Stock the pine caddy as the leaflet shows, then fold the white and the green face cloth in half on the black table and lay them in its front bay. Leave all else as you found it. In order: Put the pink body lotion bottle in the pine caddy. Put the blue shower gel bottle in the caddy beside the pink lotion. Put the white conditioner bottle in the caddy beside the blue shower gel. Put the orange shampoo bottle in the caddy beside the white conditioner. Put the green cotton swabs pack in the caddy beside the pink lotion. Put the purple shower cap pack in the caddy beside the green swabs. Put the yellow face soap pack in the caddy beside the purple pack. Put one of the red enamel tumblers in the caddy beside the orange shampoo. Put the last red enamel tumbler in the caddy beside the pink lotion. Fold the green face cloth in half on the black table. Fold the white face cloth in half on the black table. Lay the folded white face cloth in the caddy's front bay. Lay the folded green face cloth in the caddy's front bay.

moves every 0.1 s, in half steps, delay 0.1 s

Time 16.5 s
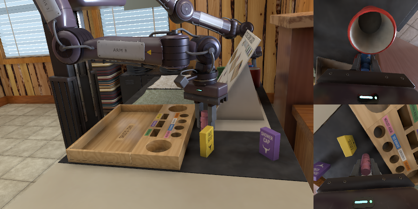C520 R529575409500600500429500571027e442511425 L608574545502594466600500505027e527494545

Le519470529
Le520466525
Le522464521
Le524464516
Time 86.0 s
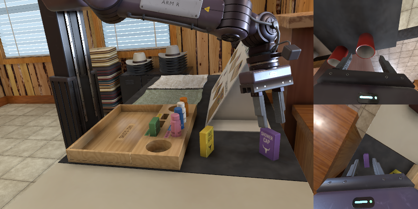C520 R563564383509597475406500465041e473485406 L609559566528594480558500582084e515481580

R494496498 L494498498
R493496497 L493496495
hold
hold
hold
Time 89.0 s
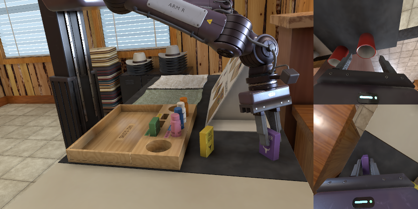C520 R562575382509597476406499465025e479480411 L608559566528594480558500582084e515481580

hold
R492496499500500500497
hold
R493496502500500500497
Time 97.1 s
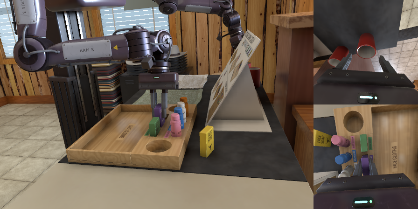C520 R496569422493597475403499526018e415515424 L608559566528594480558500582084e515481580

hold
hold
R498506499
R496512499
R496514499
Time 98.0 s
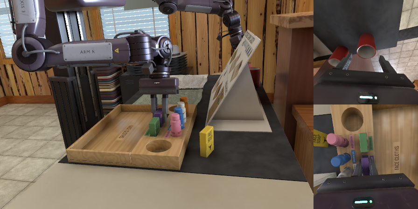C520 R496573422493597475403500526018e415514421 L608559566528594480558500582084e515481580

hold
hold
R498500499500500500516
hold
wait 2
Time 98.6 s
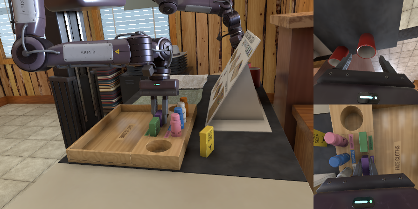C520 R496574422493597475403499526021e415514421 L608559566528594480558500582084e515481580

hold
hold
hold
hold
R496490499
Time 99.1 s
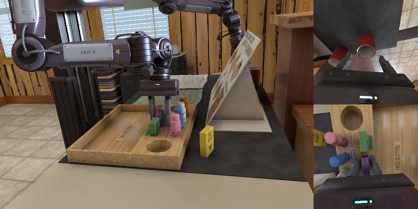C520 R496574422493597475403499526034e415514421 L608559566528594480558500582084e515481580

R498478499
R499464502
R497454501
R497450501
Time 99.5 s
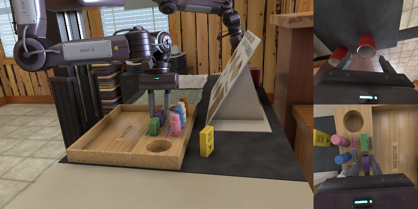C520 R497567422493597475403500526034e415515426 L608559566528594480558500582084e515481580

R501450498501502498500
R512458485503506497500
R522470472505510498503
R538484457510514495500
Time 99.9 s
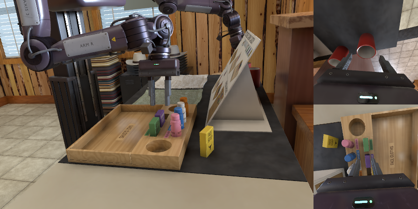C520 R499558420494597477404500529034e416515431 L608559566528594480558500582084e515481580

R551496447513518494500
R558500439516520493500
R562500436516522491500
R558500439514522491500
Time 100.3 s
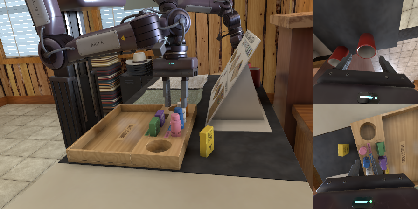C520 R511557408495599489409500542037e427515433 L608559566528594480558500582084e515481580

R552500445512520492500
R542504452511516494500
R534508462509510495500
R524516471503506497500
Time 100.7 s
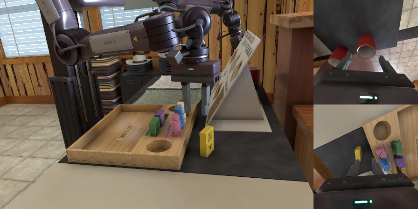C520 R523559396499600500416499555037e442512429 L608559566528594480558500582084e515481580

R517524479
R512522485
R506514491
R501506496
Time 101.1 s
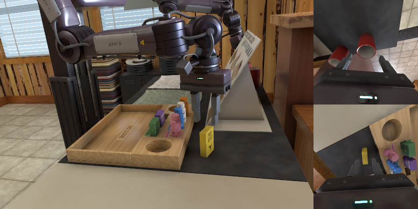C520 R526563392499600500417500556037e444511425 L608559566528594480558500582084e515481580

hold
hold
hold
R496506499
R496516499
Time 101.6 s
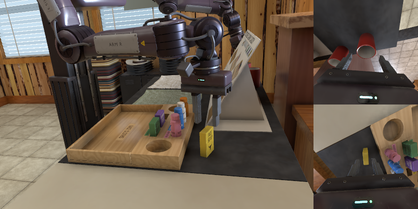C520 R527564392500600500417500556037e444511424 L608559566528594480558500582084e515481580

R496526499
R498532499
R498532499
R496530499
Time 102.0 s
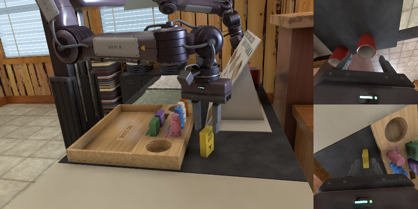C520 R526569392499600500417500556037e443511422 L608559566528594480558500582084e515481580

R496524499
R498516499
hold
R498500499
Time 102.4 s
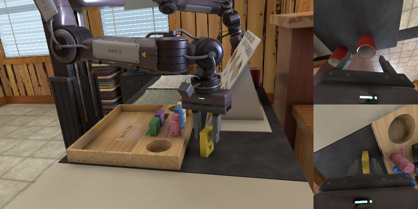C520 R526575392499600500417500556037e443510419 L608559566528594480558500582084e515481580

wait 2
R498498499501500498497
R498498499500500500496
R497498501500500500500
R497498501500500500497
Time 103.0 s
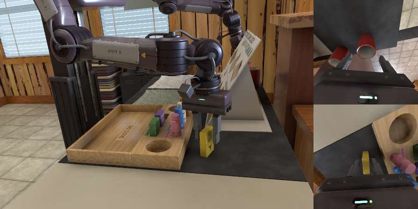C520 R526575392500600500417500556033e443510419 L608559566528594480558500582084e515481580

hold
R498500499500500500497
hold
R496498499501500498497
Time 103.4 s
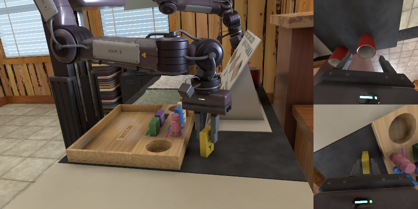C520 R526575392499600500417500556027e443510419 L608559566528594480558500582084e515481580

hold
R497498501500500500497
hold
R498500499500500500497
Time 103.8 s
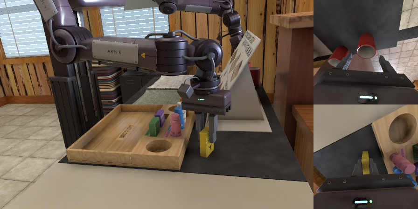C520 R526575392500600500417500556021e443510420 L608559566528594480558500582084e515481580

hold
R498498499500500500497
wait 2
R498500499500500500496
R496498499500500500508
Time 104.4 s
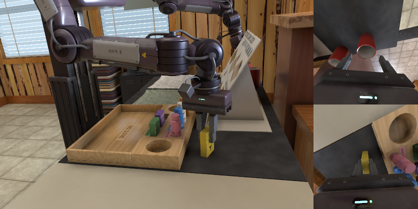C520 R526575392499600500417500556018e443510419 L608559566528594480558500582084e515481580

hold
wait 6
Re500502504
hold
R499498502e497502512
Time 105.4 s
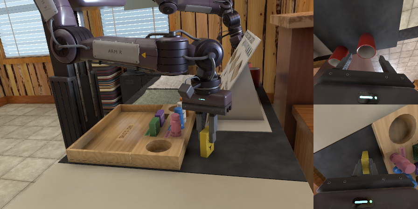C520 R526575392499600500417500556018e443511420 L608559566528594480558500582084e515481580

Re498502516
hold
hold
R496492499
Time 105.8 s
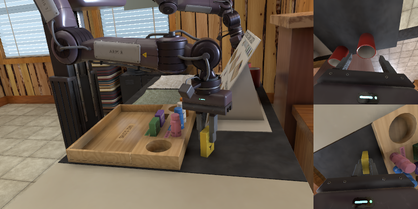C520 R527575392499600500417500556018e442511423 L608559566528594480558500582084e515481580

R496482500
R496468500
R495456502
R495444502
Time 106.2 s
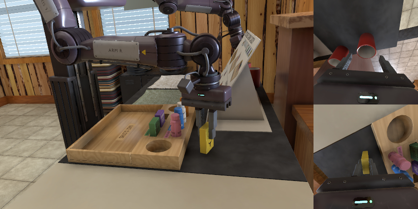C520 R526571392500600500417500556018e441512423 L608559566528594480558500582084e515481580

R495432502
R494428504e502500505
R492428510e501500503
R482438525500496500500e492502510
